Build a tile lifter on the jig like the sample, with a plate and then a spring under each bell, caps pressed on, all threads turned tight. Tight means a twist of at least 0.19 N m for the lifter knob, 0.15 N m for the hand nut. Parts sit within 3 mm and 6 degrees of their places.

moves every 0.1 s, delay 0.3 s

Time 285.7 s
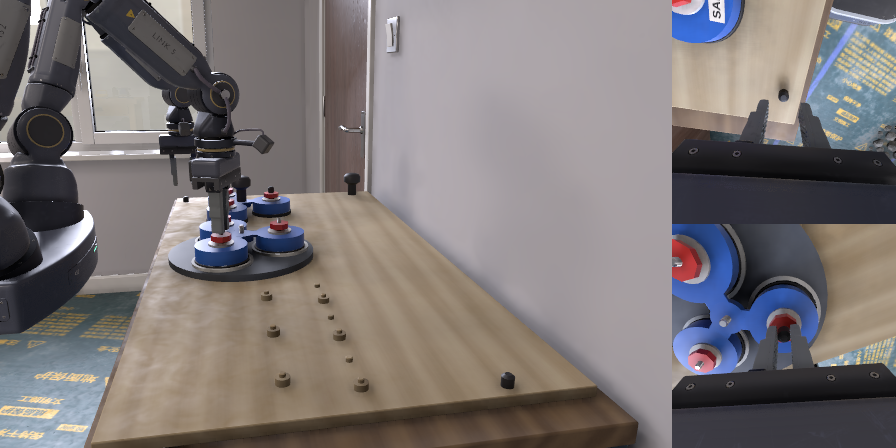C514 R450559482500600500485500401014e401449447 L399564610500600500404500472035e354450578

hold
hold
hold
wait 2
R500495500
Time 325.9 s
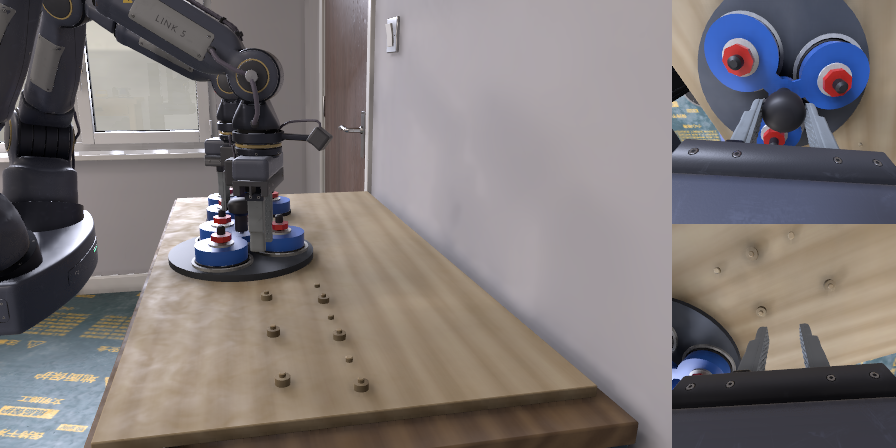C514 R474551437500600500491500400035e407452437 L456553499500600500587500450047e386459508

L499500501500556500500
L499500501500555500500
L499500501500556500500
L499500501500557500500
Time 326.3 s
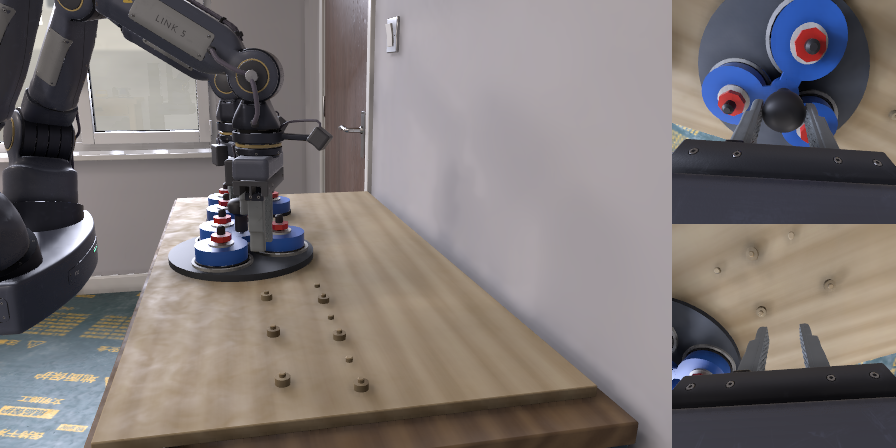C514 R474551437500600500491500400035e407452437 L456553499500600500521500402047e389457516

L499500501500555500500
L499500501500556500500
L499500501501555500500
L499500501501555500500e507503513
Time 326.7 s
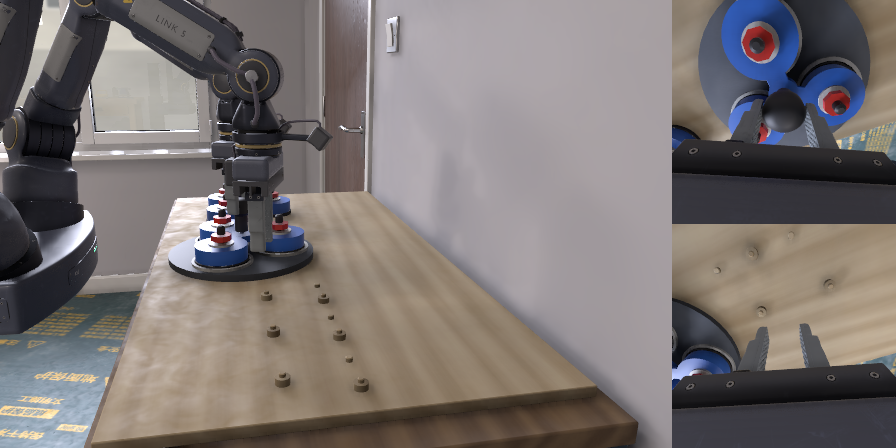C514 R474551438500600500491500400035e407452437 L456554499500600500441500419047e392456525

L499500501500556500500
L499500500500557500500
L499500500500556500500
L499500500499556500500
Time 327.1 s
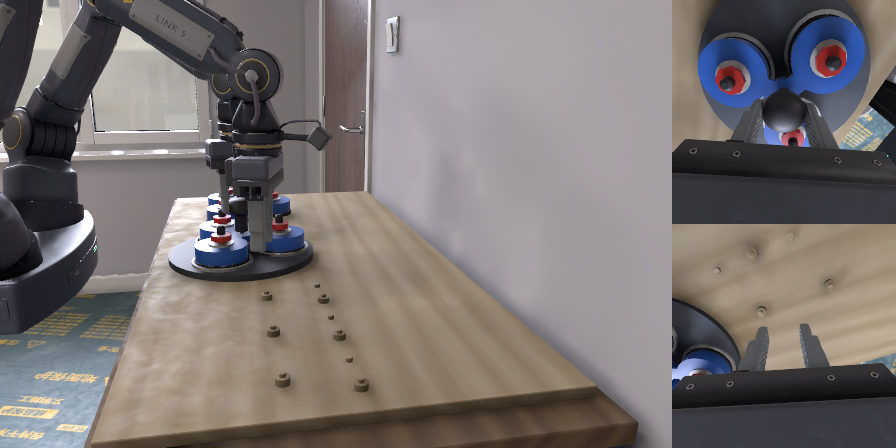C514 R474551437500600500491500400035e407452437 L456554499500600500402500479047e395457532

L499500500499556500500
L499500500500556500500e506505513
L499500501500555500500
L499500501500556500500
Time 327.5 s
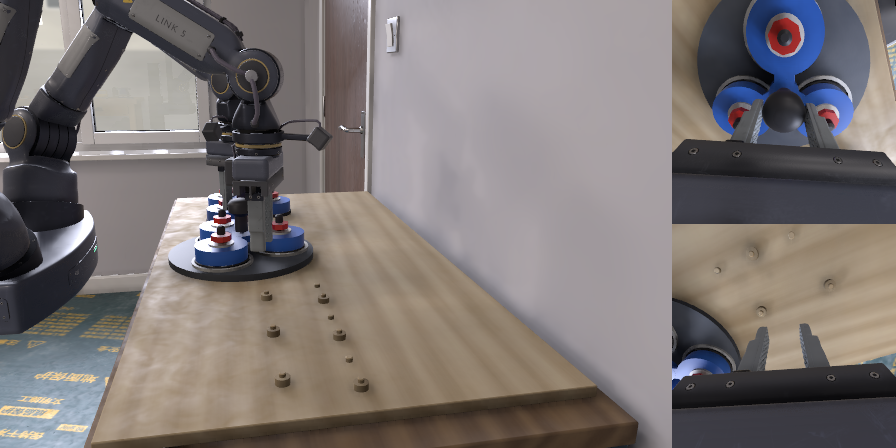C514 R474551438500600500491500400035e407452437 L456554499500600500419500559047e399459539

L499500501500557500500
L499500501500552500500
L499499500500532500500
L499499500500512500500
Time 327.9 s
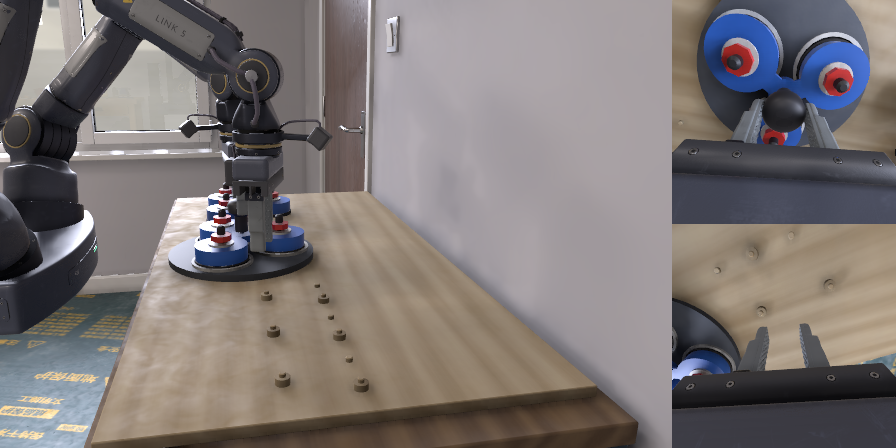C514 R474551438500600500491500400035e407452437 L456554499500600500490500599047e401462545

hold
hold
L499499501500500500511
hold
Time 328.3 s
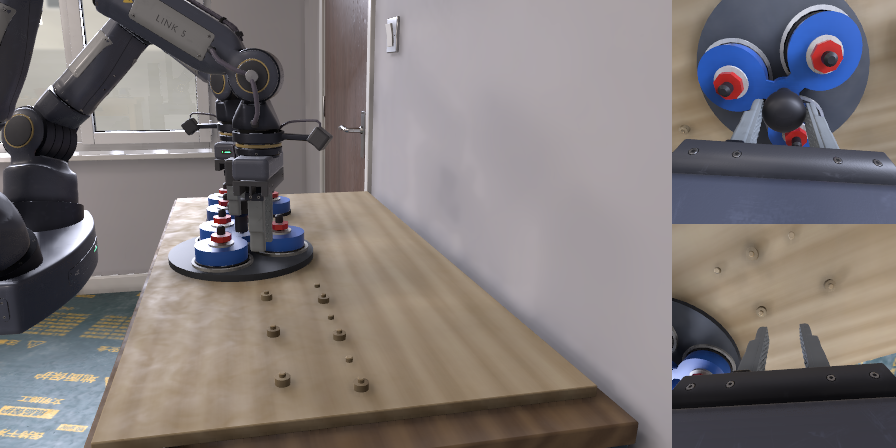C514 R474551438500600500491500400035e407452437 L456554499500600500519500598047e403463547

hold
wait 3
L499500500500496500500
L499500500500477500500
L499499500500456500500
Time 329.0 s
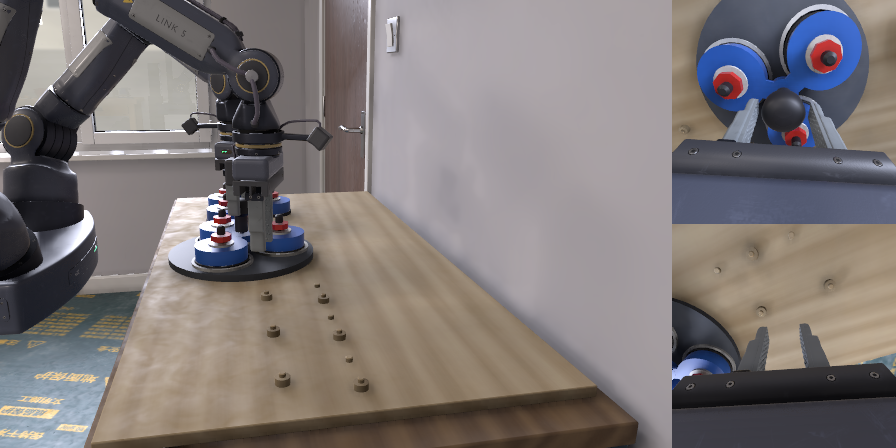C514 R474551438500600500491500400035e407452437 L456554499500600500519500598058e402463547

L499499500500447499500
L499499500500445499500e492492484
L498499501500444500500
L499499500500445500500
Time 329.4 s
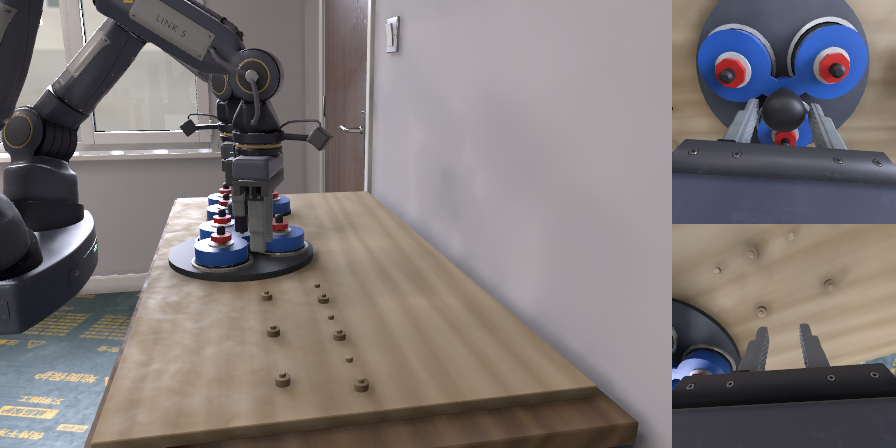C514 R474551438500600500491500400035e407452437 L456554499500600500465500594058e401461544

L499500500500446500500
L499500501500445500500
L499499501500444500500
L499499501500444500500e492496481
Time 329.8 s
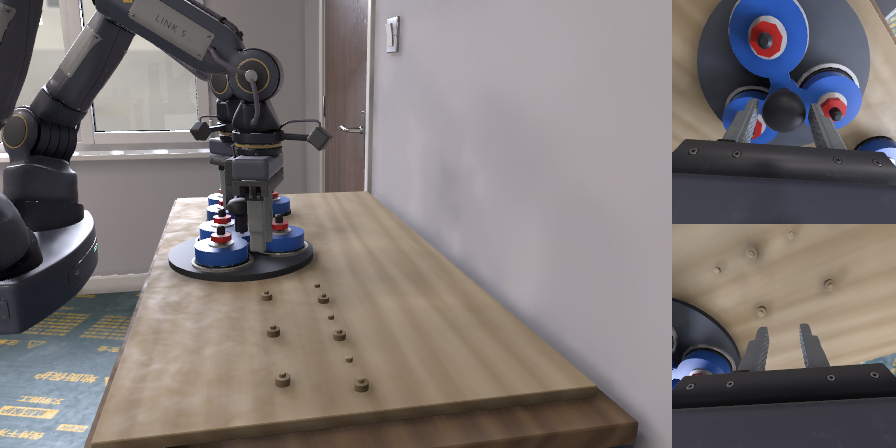C514 R474551438500600500491500400035e407452437 L456554499500600500412500547058e398459537

L499499500500445500500
L498499500500444500500
L499500501500445500500
L499500501500444500500
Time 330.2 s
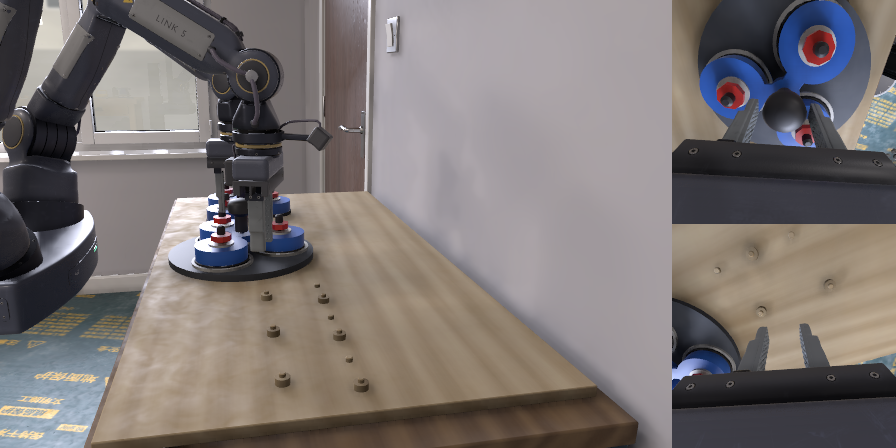C514 R474551438500600500491500400035e407452437 L456554499500600500410500457058e394457530

L499499500500444500500
L499499500500445500500
L499500501500445500500
L499500501500444500500
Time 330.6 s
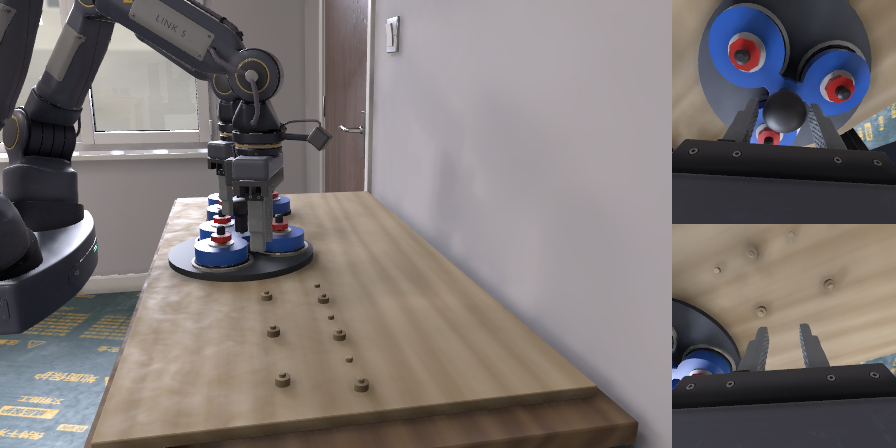C514 R474551438500600500491500400035e407452437 L456554499500600500462500407058e392456522

L498499501500445500500e493503477
L498499501500445500500
L499499500500444500500
L499500501500445500500
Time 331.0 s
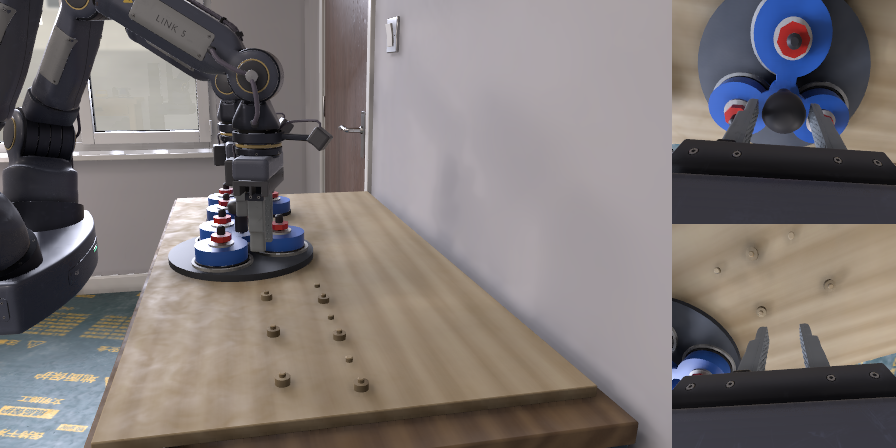C514 R474551438500600500491500400035e407451437 L456554499500600500542500409058e389457514

L499500501500445500500
L499499501500445500500
L499499500500445500500
L499500500500444500500
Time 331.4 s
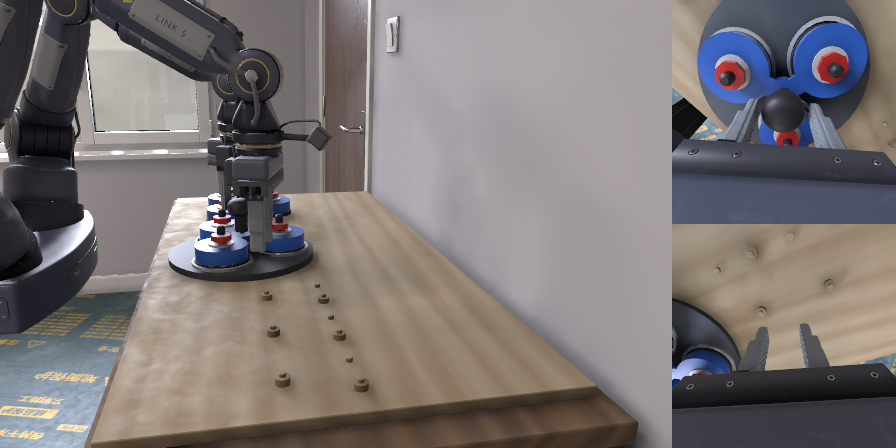C514 R474551437500600500491500400035e407451437 L456554499500600500596500470058e386459505

L499500501500445500500e495513477
L499499501500444500500
L498499501500445500500
L499499501500448500500
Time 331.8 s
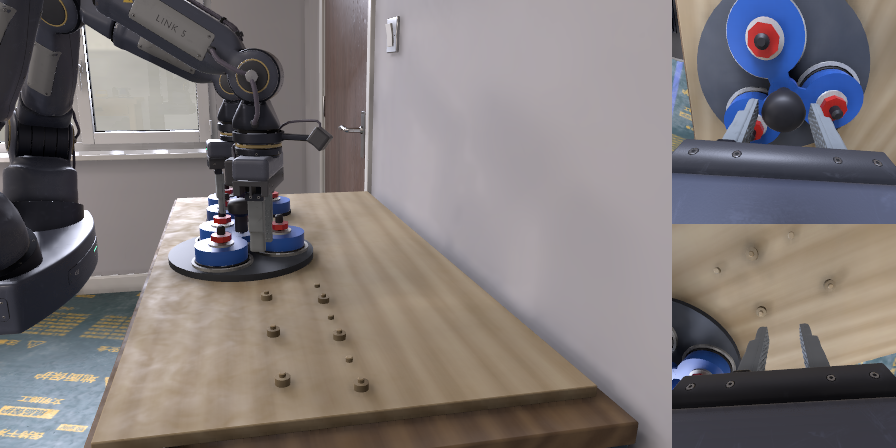C514 R474551438500600500491500400035e407452437 L456554499500600500581500559058e384464496

L499500501500468500500
hold
hold
L498499501500500500460
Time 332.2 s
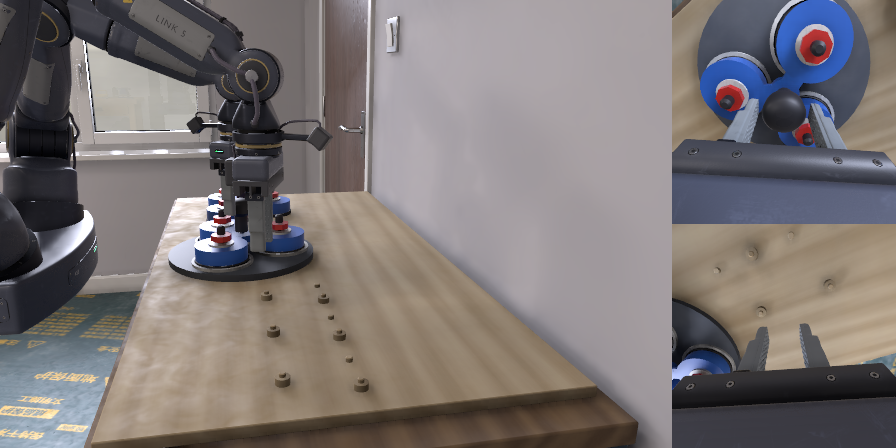C514 R474551437500600500491500400035e407452437 L456554499500600500528500596058e383468490

L498499501500500500460
L499499501500500500460
hold
hold
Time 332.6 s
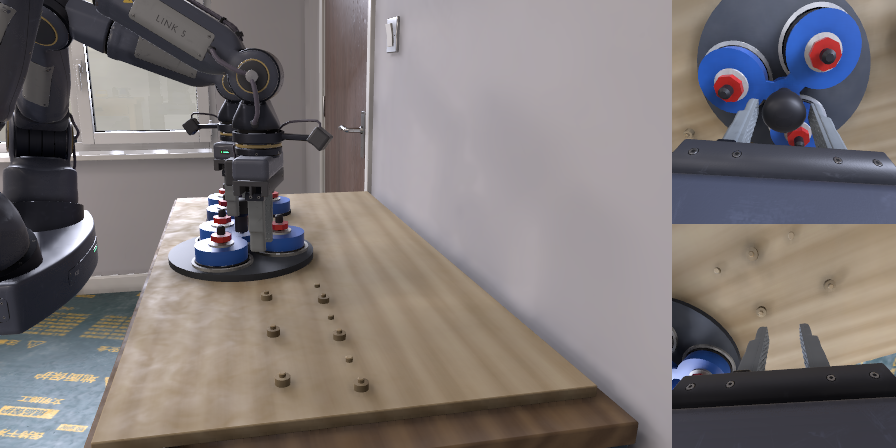C514 R474551438500600500491500400035e407452437 L456554499500600500523500597058e383468490

L499499501500500500460
L499499501500504500490
L499499501500523500490
L499499501500544499490
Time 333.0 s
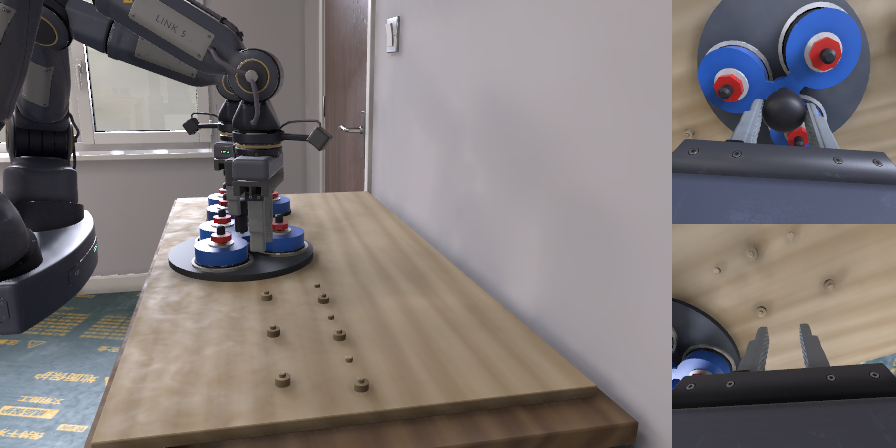C514 R474551437500600500491500400035e407452437 L456554499500600500524500597047e383468490

L499499501500554499500
L499499501500556500500
L499499501500556500500e505491517
L499499501500556500500
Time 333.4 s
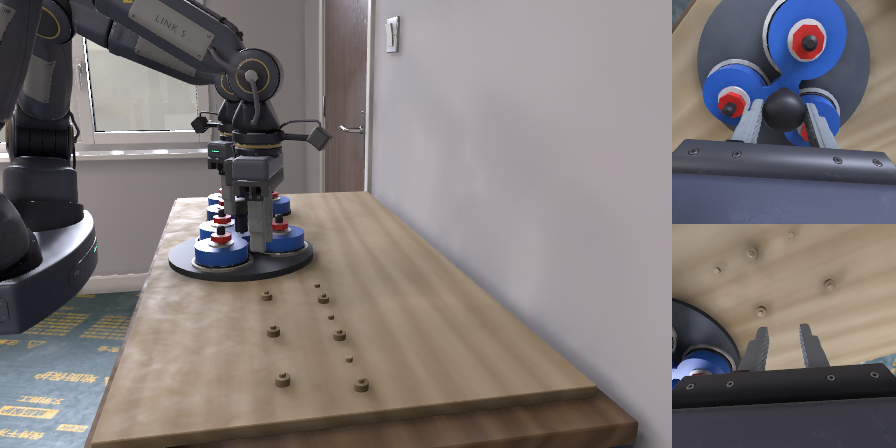C514 R474551437500600500491500400035e407452437 L456554499500600500570500571047e384464495

L499499501500556500500
L499499501500557500500
L499499501499557500500
L499499501499556500500
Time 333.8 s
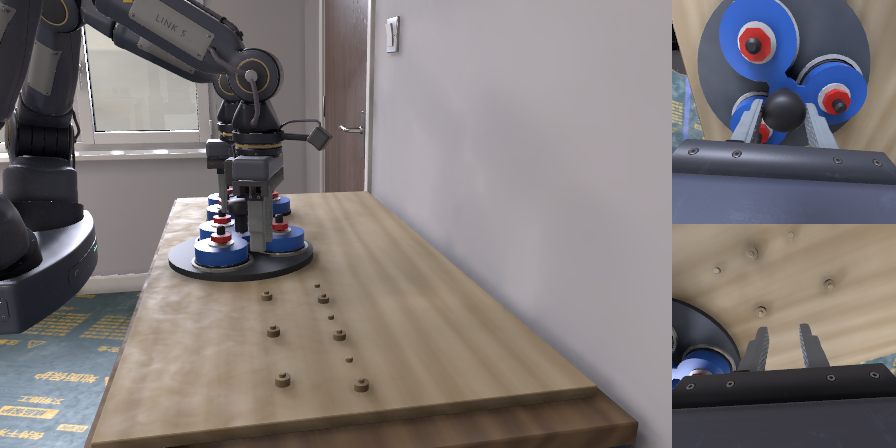C514 R474551437500600500491500400035e407451437 L456554499500600500600500496047e386460503

L499499501500556500500
L499499501500555500500e506497517
L499499501499555500500
L500499501500555500500
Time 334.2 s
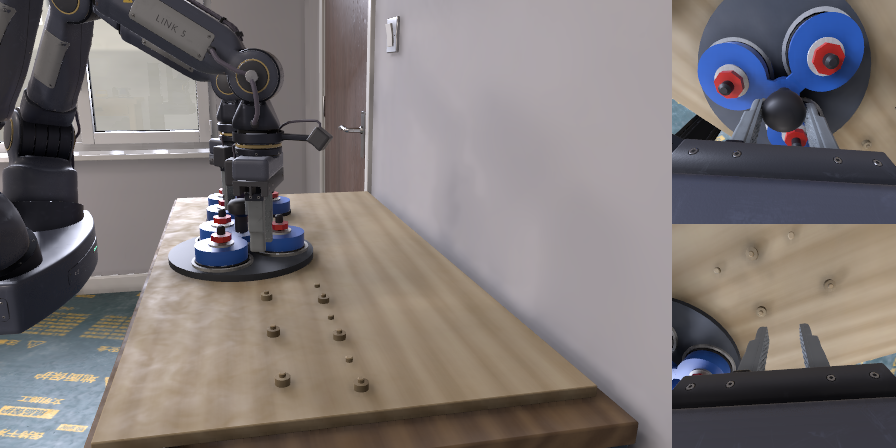C514 R474551438500600500491500400035e407451437 L456554499500600500562500422047e388457513

L500499501500555500500
L500499501499556500500
L500499500500557500500
L499499500500555500500
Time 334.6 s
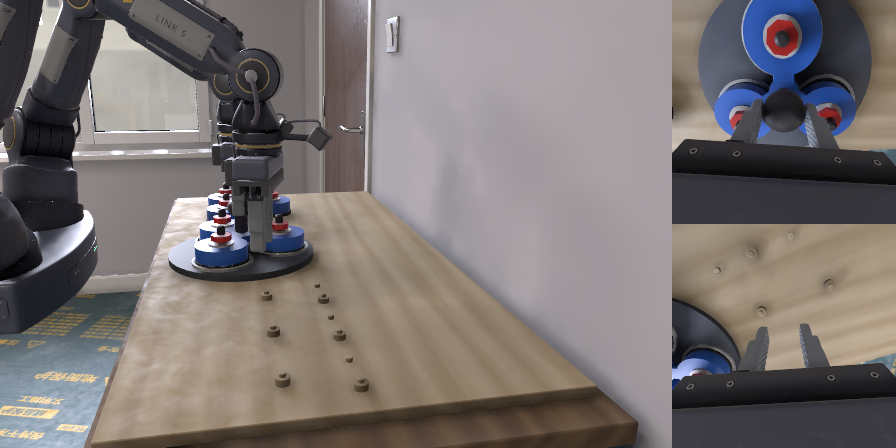C514 R474551438500600500491500400035e407451437 L456554499500600500485500401047e391456521

L499499500499556500500e507502516
L499499500499557500500
L499499500500556500500
L499499500500556500500
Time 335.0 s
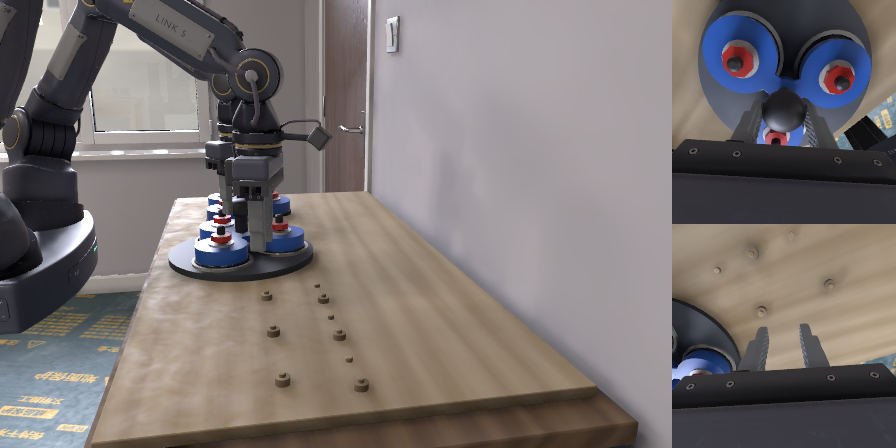C514 R474551438500600500491500400035e407451437 L456554499500600500411500454047e394457529

L499499500500556500500
L499499500499556500500
L499499500499556500500
L499499500500557500500
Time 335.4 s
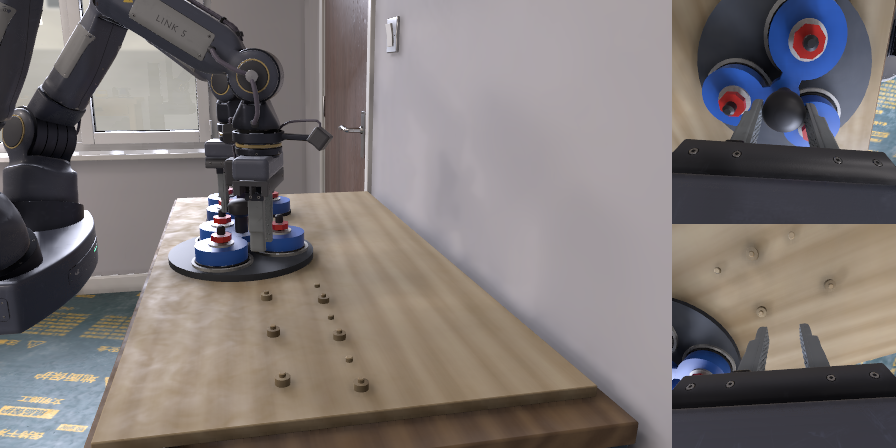C514 R474551438500600500491500400035e407451437 L456554499500600500406500535047e397458536

L499499500500556500500e507507511
L499499500500556500500
L499499500500556500500
L499499501500553500500
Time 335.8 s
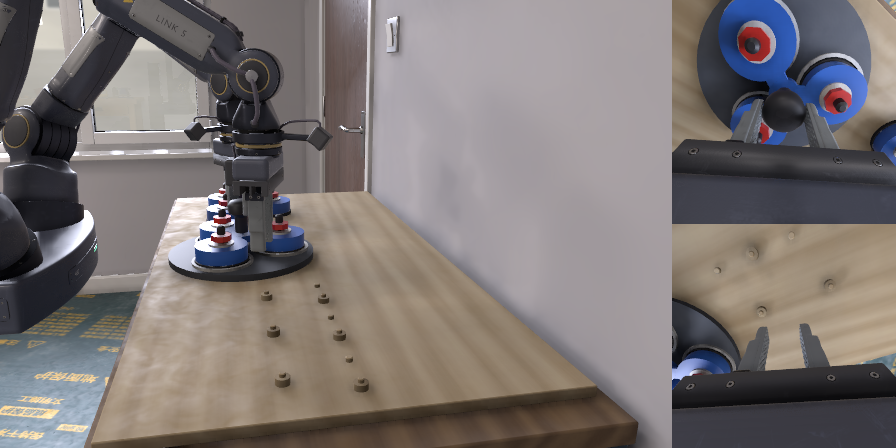C514 R474551438500600500491500400035e407452437 L456554499500600500454500589047e400461543

L499499501500534500500
hold
hold
hold
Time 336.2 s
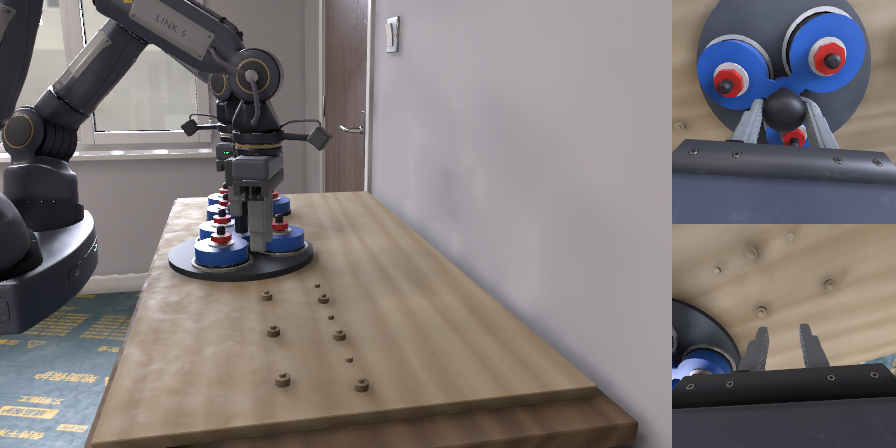C514 R474551438500600500491500400035e407452437 L456554499500600500522500598047e403464548

L499499501500500500511
hold
hold
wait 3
L498500500500487500500
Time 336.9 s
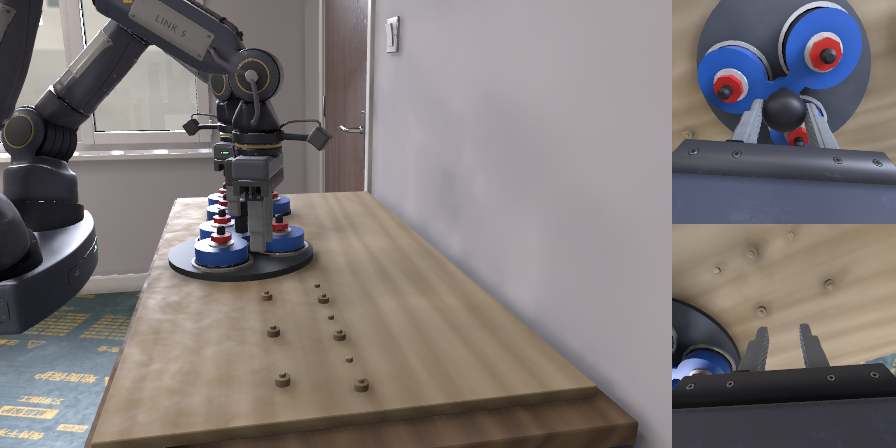C514 R474551438500600500491500400035e407452437 L456554499500600500523500597053e403464548

L498500500500465500500
L499499500500450500500
L499499500500445500500
L499499500500445500500
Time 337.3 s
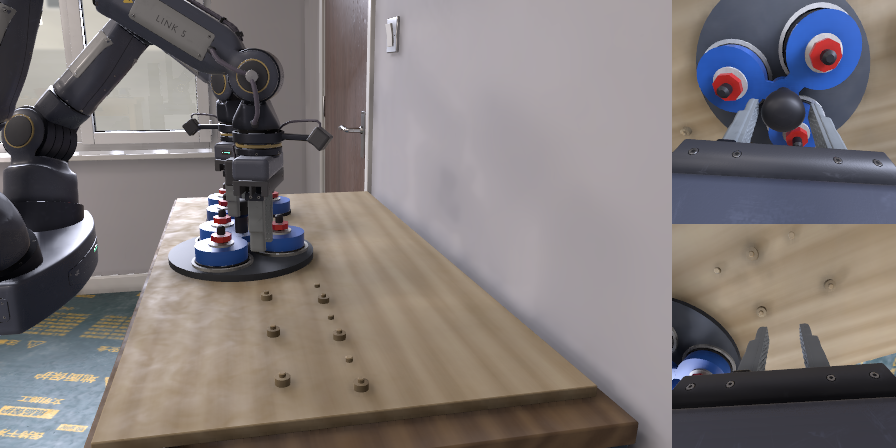C514 R474551438500600500491500400035e407452437 L456554499500600500509500600058e402463546

L499499500500443500500
L499499500500444500500e493493482
L498499500500444500500
L498499501500445500500
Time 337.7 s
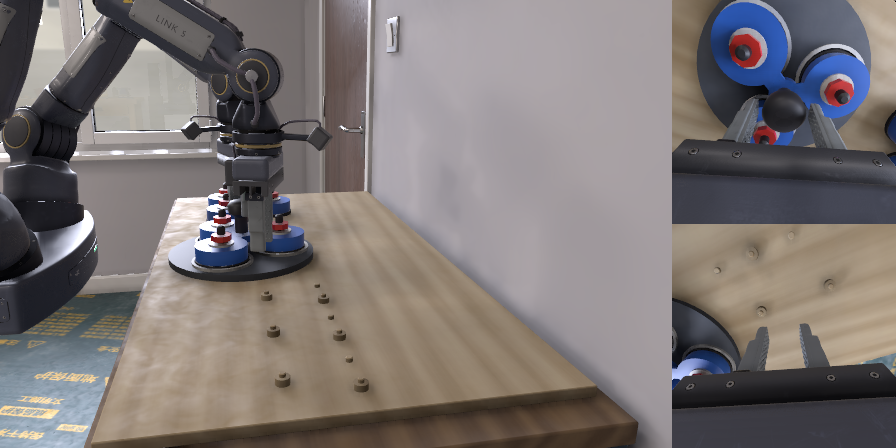C514 R474551438500600500491500400035e407452437 L456554499500600500434500575058e399460540

L499500501500444500500
L499499501500444500500
L499499500500444500500
L499499500500443500500
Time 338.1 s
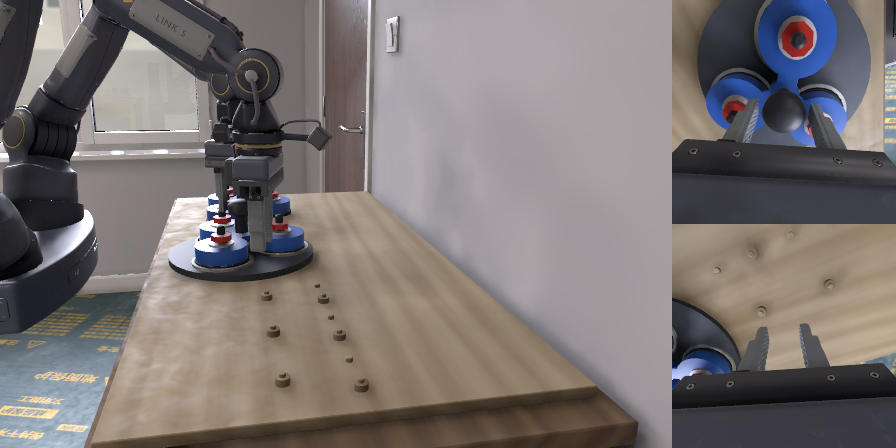C514 R474551438500600500491500400035e407451437 L456554499500600500400500501058e396457533

L499500500500445500500e494500479
L499500501500444500500
L499499501500445500500
L499499501500443500500
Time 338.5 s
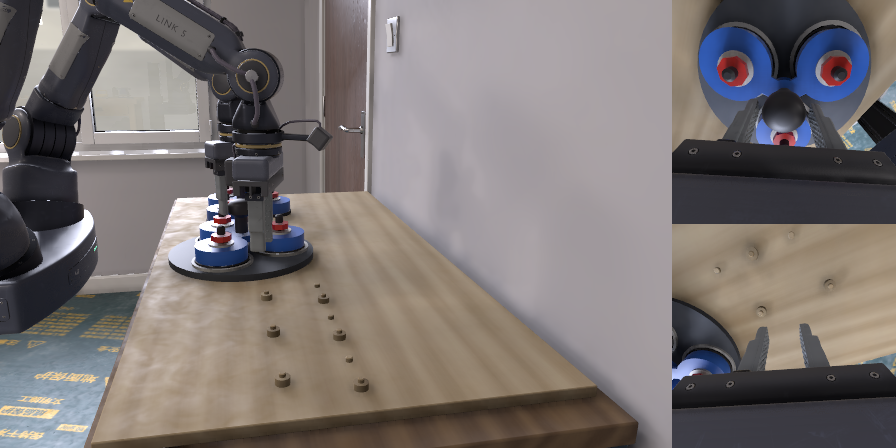C514 R474551438500600500491500400035e407451437 L456554499500600500433500426058e393456525

L499499500500444500500
L499499500500443500500
L499499501500445500500
L498500501500444500500e494505477
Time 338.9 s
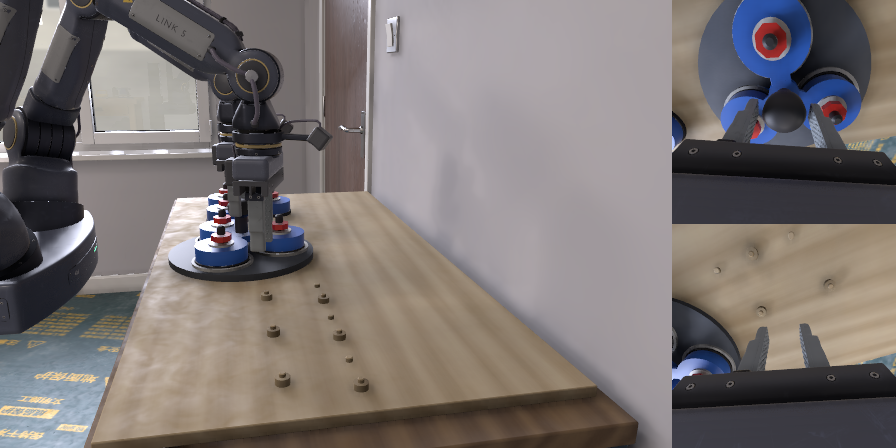C514 R474551438500600500491500400035e407451437 L456554499500600500510500401058e390457517

L498500501500443500500
L498500500500444500500
L499499501500443500500
L499499501500444500500
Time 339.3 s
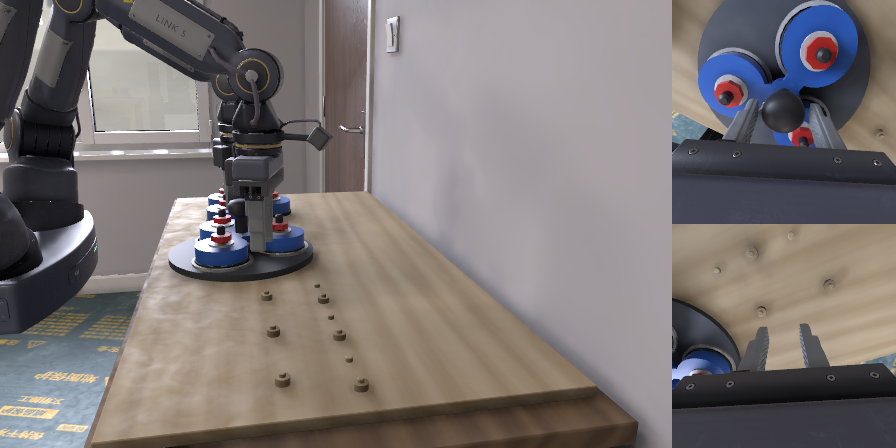C514 R474551438500600500491500400035e407451437 L456554499500600500580500440058e387458508

L499500501500445500500
L499500500500445499500
L499499501500444500500e495513478
L499499501500445500500
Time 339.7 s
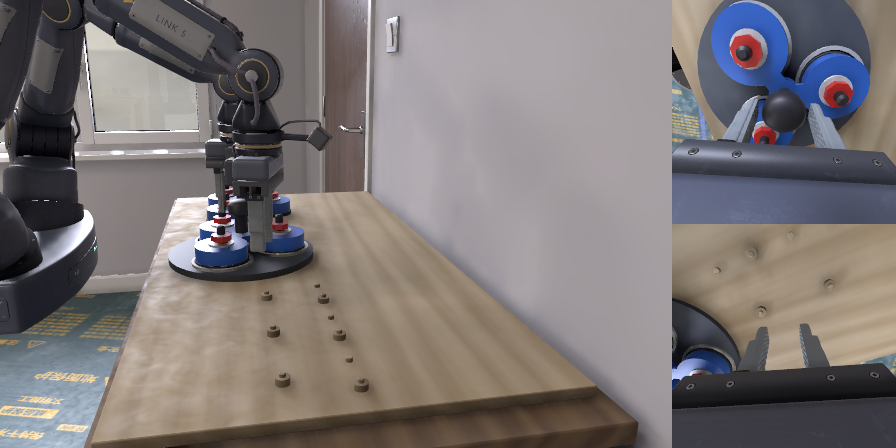C514 R474551437500600500491500400035e407451437 L456554499500600500598500520058e385462500

L499499500500445500500
L499500501500457500500
L499500501500479500500
hold
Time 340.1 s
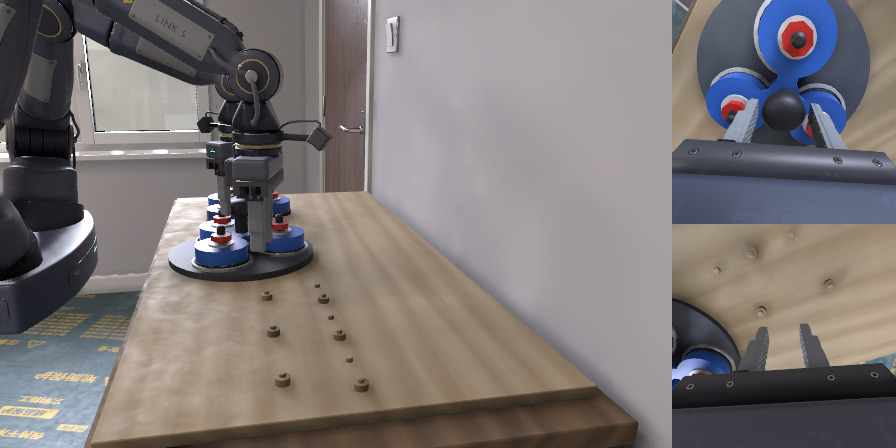C514 R474551437500600500491500400035e407452437 L456554499500600500551500586058e383467491

hold
L499499501500500500460
L499499501500500500460
L498499501500500500460
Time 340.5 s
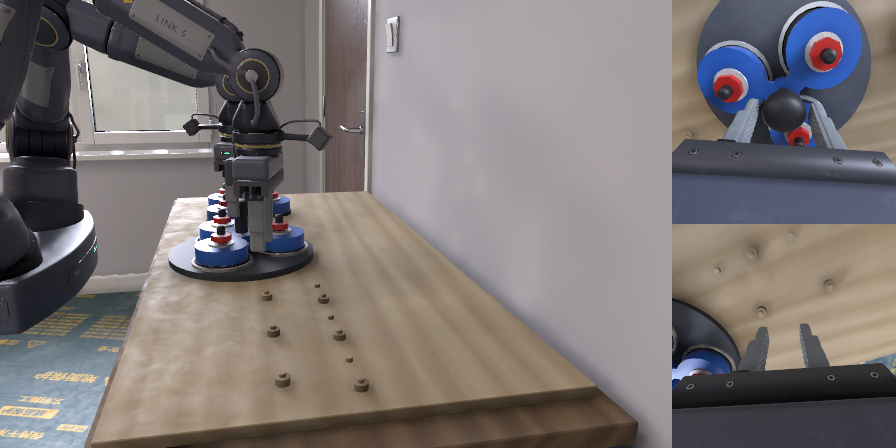C514 R474551438500600500491500400035e407452437 L456554499500600500524500597058e383468490

L498499501500500499460
L498499501500500500490
L498499501500500500490
L498499501500513500490
L498499501500535500500
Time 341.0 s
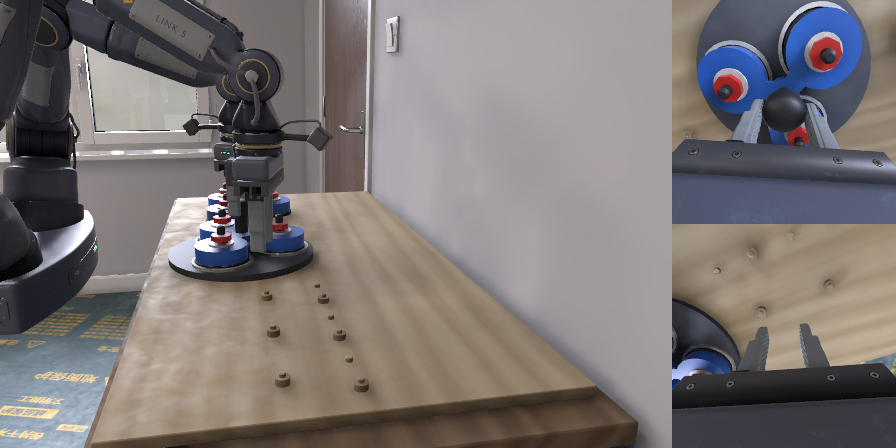C514 R474551437500600500491500400035e407452437 L456554499500600500523500597047e383468490

L498499501500550500500
L499499501500556500500e505490517
L499499501500557500500
L499499501500558500500
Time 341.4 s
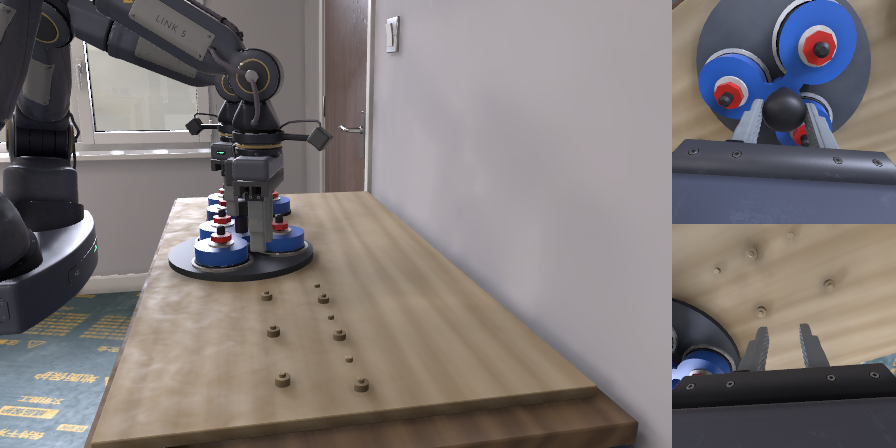C514 R474551437500600500491500400035e407451437 L456554499500600500554500584047e384465494

L499499501500556500500
L499499501500555500500
L499499501499555500500
L499499501499555500500
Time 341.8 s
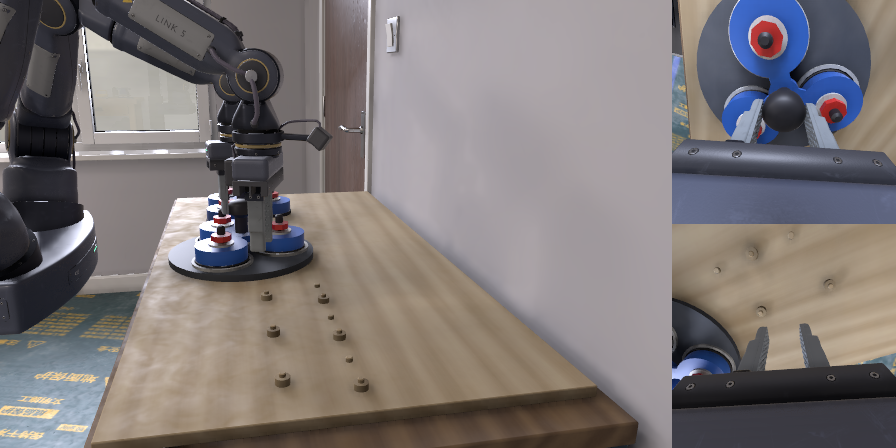C514 R474551437500600500491500400035e407451437 L456554499500600500600500505047e386461502

L499499501500555500500e506496518
L500499501500556500500
L500499501500556500500
L500499501500555500500
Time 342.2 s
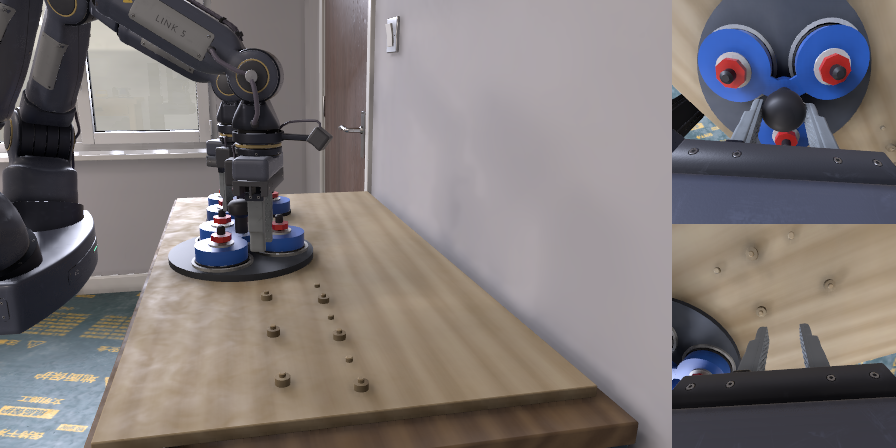C514 R474551438500600500491500400035e407452437 L456554499500600500578500437047e388458511

L500499501500557500500
L500499501500557500500
L500499501500556500500e507500516
L500499500500556500500
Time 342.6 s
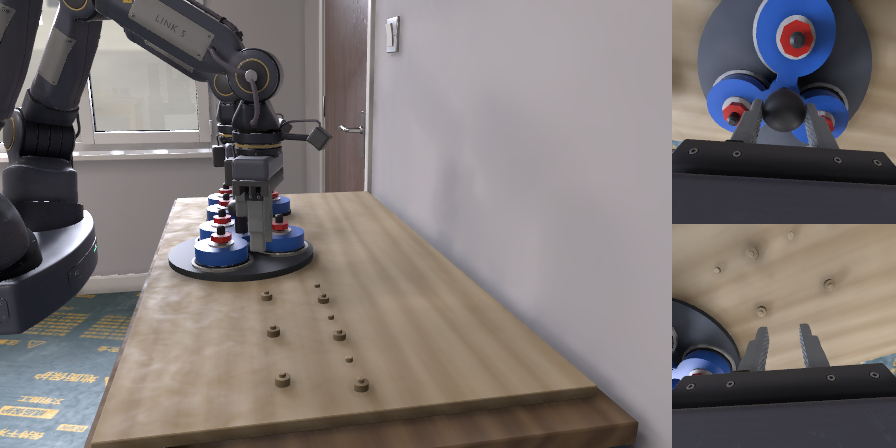C514 R474551438500600500491500400035e407452437 L456554499500600500506500400047e391457520

L500499500500556500500
L500499500499556500500
L500499500499556500500
L499499500499557500500
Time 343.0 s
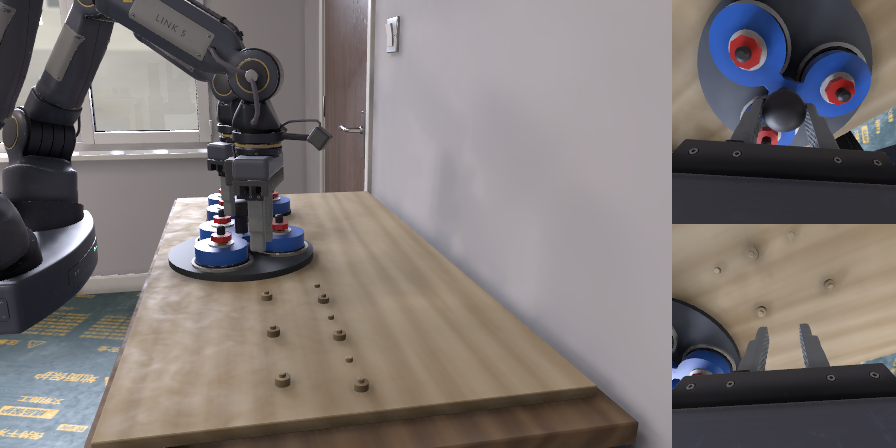C514 R474551438500600500491500400035e407451437 L456554499500600501429500429047e394457528

L499499500500556500500
L499499500500557500500
L499499500500556500500e507505513
L499499500500556500500
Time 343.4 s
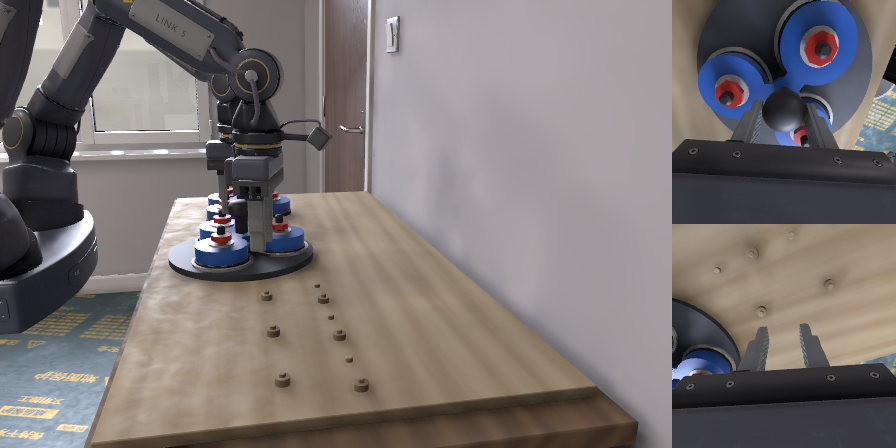C514 R474551438500600500491500400035e407451437 L456554499500600500401500515047e397458536

L499499500500556500500
L498499500500555501500
L498499500500555501500
L498499500500556500500
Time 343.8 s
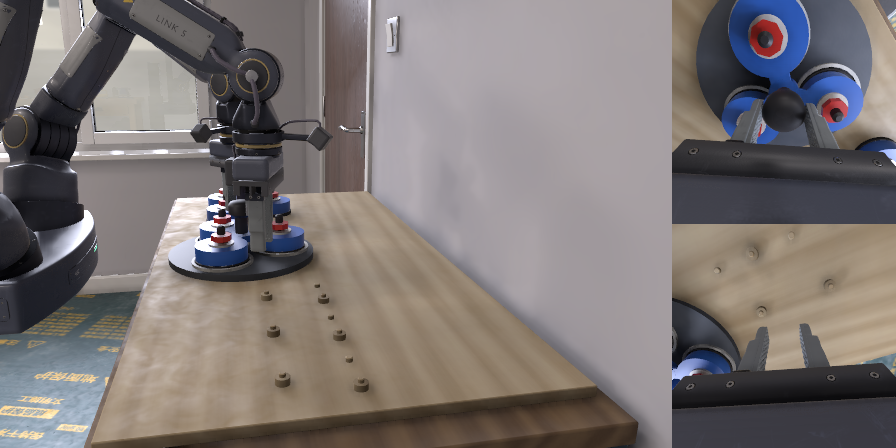C514 R474551438500600500491500400035e407451437 L456554499500600500437500578047e400460542

L498499500500543500500
L498499501500521500500
hold
hold
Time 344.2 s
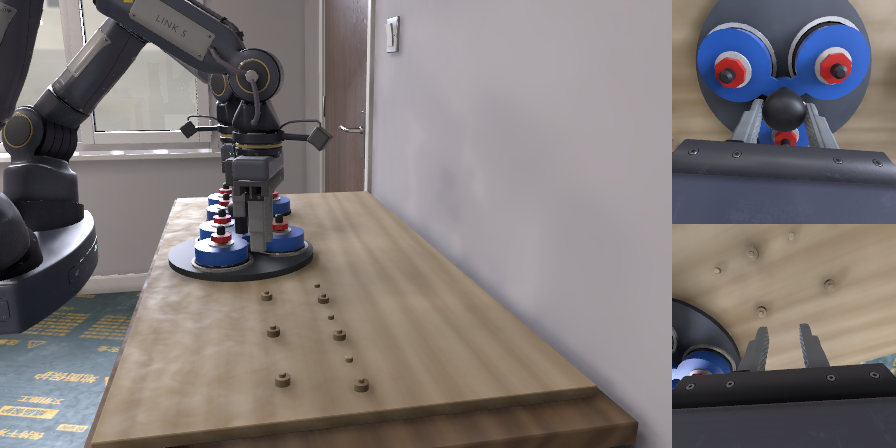C514 R474551438500600500491500400035e407451437 L456554499500600500519500598047e403464548

L498499501500500500511
hold
hold
hold
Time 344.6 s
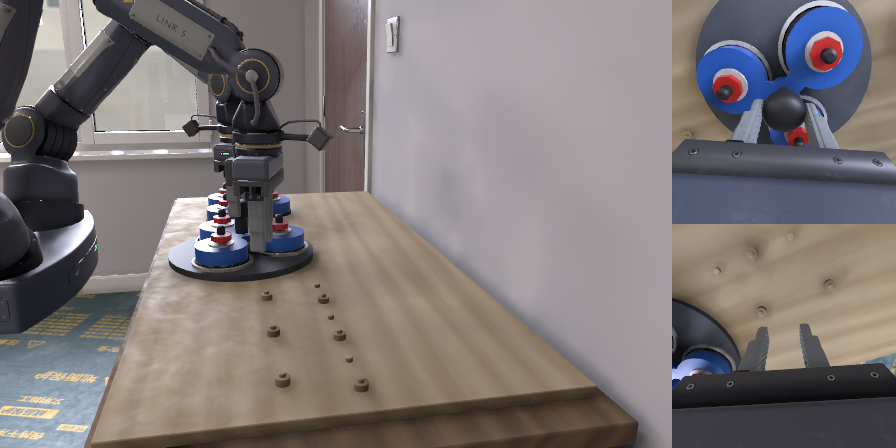C514 R474551438500600500491500400035e407451437 L456554499500600500524500597047e403464548

L499499500500495500500
L500500500500476500500
L500500500500456500500e495494486
L499499500500446500500
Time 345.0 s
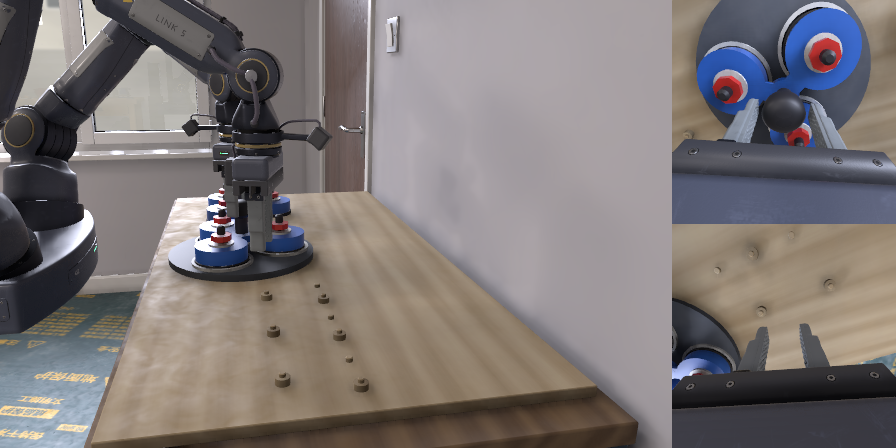C514 R474551438500600500491500400035e407451437 L456554499500600500521500598058e403464548

L498499501500444500500
L499499501500444500500
L499499501500443500500
L499499500500443500500
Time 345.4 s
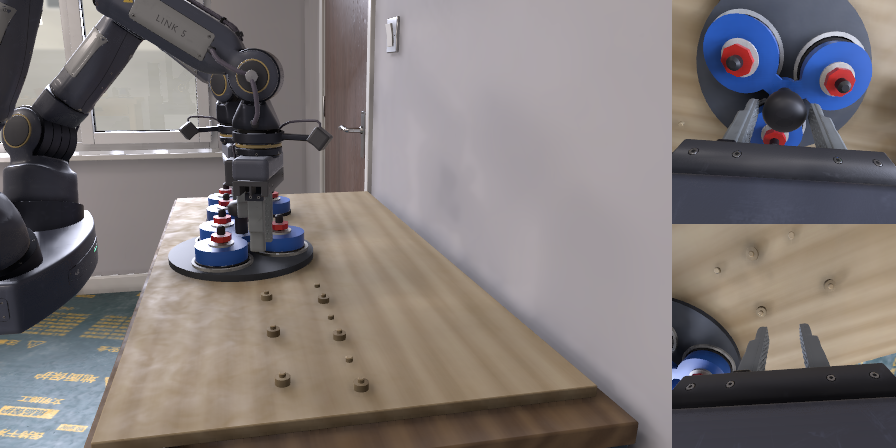C514 R474551438500600500491500400035e407451437 L456554499500600500451500587058e400461542

L499500500500444500500
L499500501500445500500e493496482
L499499501500445500500
L498499500500445500500
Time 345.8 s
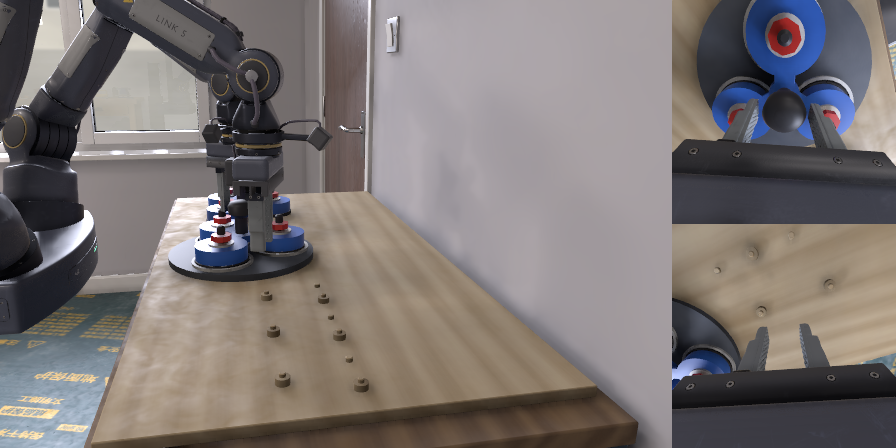C514 R474551438500600500491500400035e407451437 L456554499500600500402500521058e397458536

L499499500500443500500
L499500501500444500500
L499500501500444500500
L498499501500445500500
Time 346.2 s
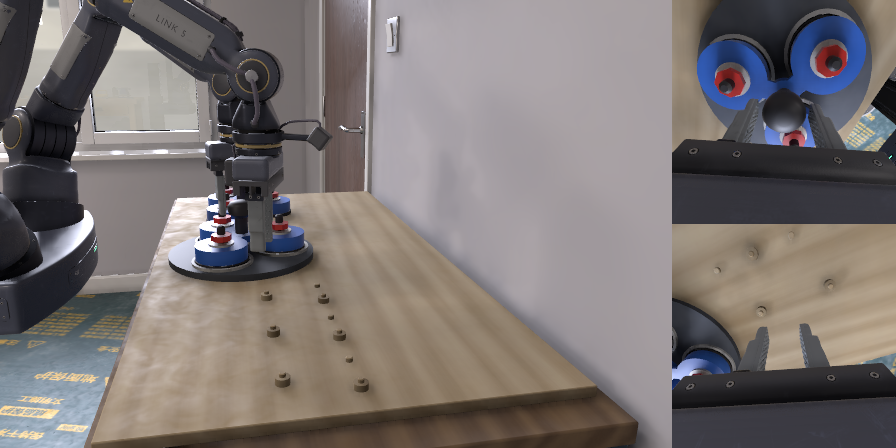C514 R474551438500600500491500400035e407451437 L456554499500600500419500441058e394457528

L499499500500445500500e493501479
L499499501500445500500
L499499500500444500500
L499499501500444500500
